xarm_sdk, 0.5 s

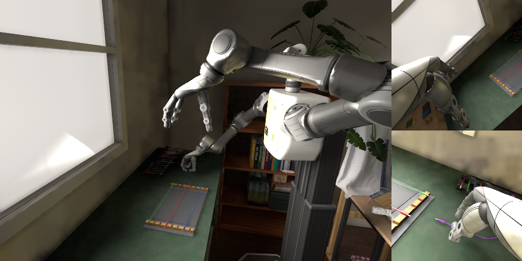R 525 -305 47, 5 32 -95, 99 -16 0, 4, tips 17 36 122, 18 66 124, 6 47 80, -11 43 71. L 482 380 548, 0 0 -100, -94 34 0, 104, tips 9 10 133, 25 -112 135, 6 -113 135, -11 -113 131. Base. Camera 451 1007 718, 2 -96 -29, -100 -3 2
right.set_servo_cartesian([524.7, -304.6, 47.2, -179.9, -18.6, 80.6])
right.set_gripper_position(30)
right.move_thumb(17.3, 36.3, 122.2)
right.move_index(18.3, 65.8, 124.2)
right.move_middle(6.4, 46.6, 79.8)
right.move_ring(-10.7, 43.4, 70.9)
left.set_servo_cartesian([482.2, 380.3, 548.0, 179.9, 0.2, -109.9])
left.set_gripper_position(850)
left.move_thumb(8.8, 10.0, 133.1)
left.move_index(24.9, -112.4, 134.9)
left.move_middle(6.5, -112.6, 135.3)
left.move_ring(-11.3, -113.2, 131.3)
base.move(0.0, 0.0, 0.0)

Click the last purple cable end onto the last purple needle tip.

right.set_servo_cartesian([524.0, -301.9, 46.5, -179.8, -19.1, 80.6])
right.set_gripper_position(31)
right.move_thumb(17.2, 36.5, 122.2)
right.move_index(18.2, 65.4, 124.0)
right.move_middle(6.2, 46.8, 80.2)
right.move_ring(-10.7, 43.4, 71.0)
left.set_servo_cartesian([482.0, 380.2, 548.1, 179.9, 0.3, -109.9])
base.move(0.2, 0.0, 0.0)
